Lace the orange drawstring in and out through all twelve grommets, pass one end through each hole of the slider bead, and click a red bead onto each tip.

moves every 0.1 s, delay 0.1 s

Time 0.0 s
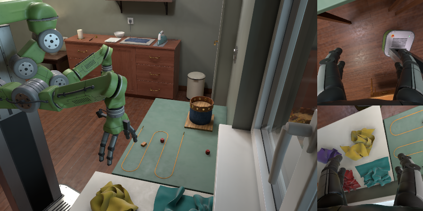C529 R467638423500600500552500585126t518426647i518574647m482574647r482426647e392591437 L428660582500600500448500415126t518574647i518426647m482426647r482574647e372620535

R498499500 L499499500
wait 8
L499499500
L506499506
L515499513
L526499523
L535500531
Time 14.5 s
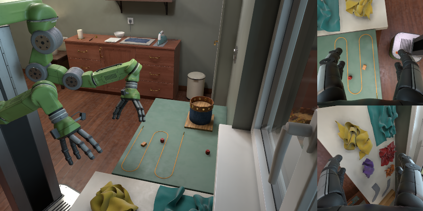C529 R438638413549582470570443457126t518426647i518574647m482574647r482426647e336614447 L465657505491587451408511537126t518574647i518426647m482426647r482574647e395615535

L494495511510510501500
L496495510509508500500
L497495509507507500500
L498495508506506500500
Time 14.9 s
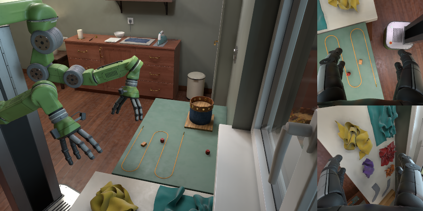C529 R438638413549582470570443457126t518426647i518574647m482574647r482426647e336614447 L463655510484593466414504551126t518574647i518426647m482426647r482574647e397612534

L498496506505505500500
L498497505504503499500e501499499
Le502502499
L499499501501501500500
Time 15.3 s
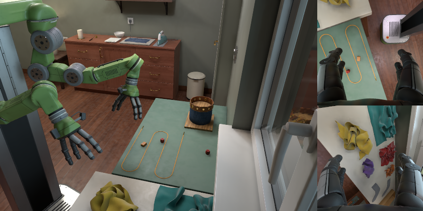C529 R438639413549582470570443457126t518426647i518574647m482574647r482426647e336614447 L463654513482595474418500557126t518574647i518426647m482426647r482574647e398610534

L499499500
hold
hold
R498500500 L499500500
R498505500e500507500 L499505500e501508500
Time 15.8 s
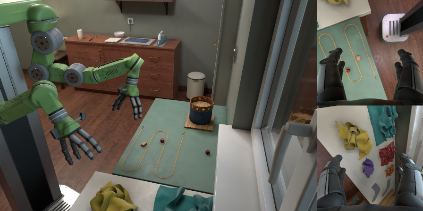C529 R438638413549582470570443457126t518426647i518574647m482574647r482426647e337614447 L463654513482595475418500558126t518574647i518426647m482426647r482574647e398610534

R499514500e501516500 L499513500e501516500
R499522500e501523500 L498521500e500523500
R499522500e501524500 L499522500e500523500
R499519500e500521500 L499520500e500520500
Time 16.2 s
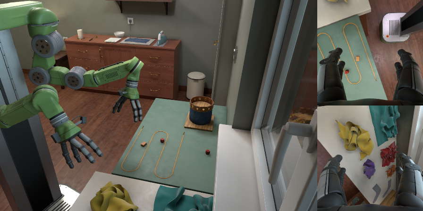C529 R438644413549582470570443457126t518426647i518574647m482574647r482426647e337620447 L463659513482595475418500557126t518574647i518426647m482426647r482574647e399616534

R499512500e500512500 L499512500e500512500
Re500504500 Le500504500
hold
hold
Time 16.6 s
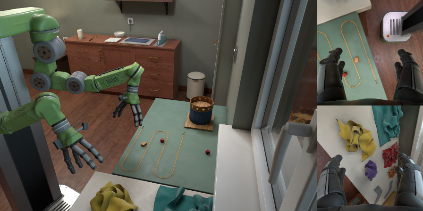C529 R438649413549582470570443457126t518426647i518574647m482574647r482426647e337625447 L463664513482595475418500557126t518574647i518426647m482426647r482574647e398621534

hold
hold
B503501500
B513504499
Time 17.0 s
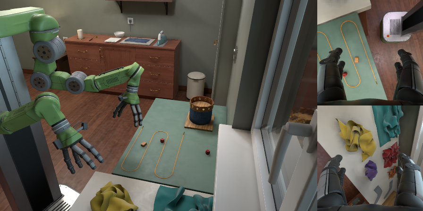C529 R438649413549582470570443457126t518426647i518574647m482574647r482426647e337625447 L463664513482595475418500557126t518574647i518426647m482426647r482574647e398621534

B527508498
B539511497
R506503498 B546513496
B546513496
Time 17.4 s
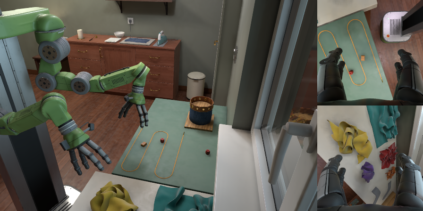C529 R445648410549582470569442457126t518426647i518574647m482574647r482426647e346625445 L470664511483595475418501558126t518574647i518426647m482426647r482574647e408621531

B541511497
B529508498
B515504499
hold
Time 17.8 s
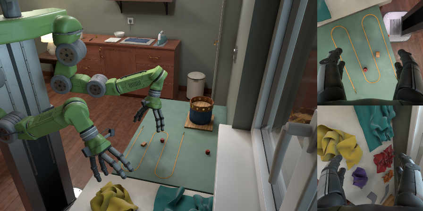C529 R465650403548582469570443456126t518426647i518574647m482574647r482426647e361625440 L491665503481595475419499559126t518574647i518426647m482426647r482574647e425621525

hold
hold
hold
hold
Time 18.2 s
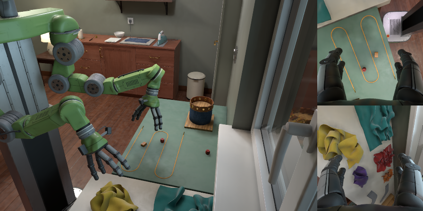C529 R462649404549582469569442456126t518426647i518574647m482574647r482426647e362625440 L488664504482595475419500559126t518574647i518426647m482426647r482574647e425621525

hold
hold
hold
hold
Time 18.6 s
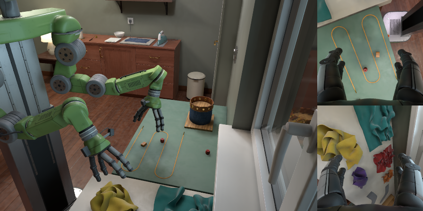C529 R464650403548582469569443456126t518426647i518574647m482574647r482426647e363625439 L490665504481595475419500559126t518574647i518426647m482426647r482574647e426621525

hold
L495509500t500496500i500505500m500505500r500495500
L491521501t500490500i500510500m500510500r500490500
L484535503t500488500i500512500m500512500r500488500
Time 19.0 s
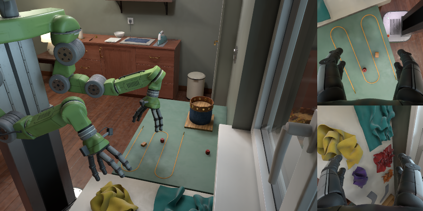C529 R463649404548582469569443456126t518426647i518574647m482574647r482426647e363625439 L488667504482595475419500559126t518571647i518429647m482429647r482571647e425622525

L480543505t500490500i500511500m500511500r500489500
L479545506t500493500i500511500m500511500r500489500e477526502
Re501499500 L483541504t500495500i500511500m500511500r500489500e481520502
L490533502t500495500i500511500m500511500r500489500
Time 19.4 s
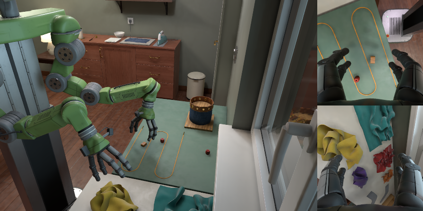C529 R463649404548582469569443456126t518426647i518574647m482574647r482426647e363625439 L481684506481595475419500559099t518558647i518444647m482444647r482556647e417633526

L496525501t500494500i500511499m500511499r500489499
L499513500t500492499i500511494m500511494r500489494
L499505500t500492499i500512489m500512489r500488489
Lt500491498i500513485m500513485r500487485
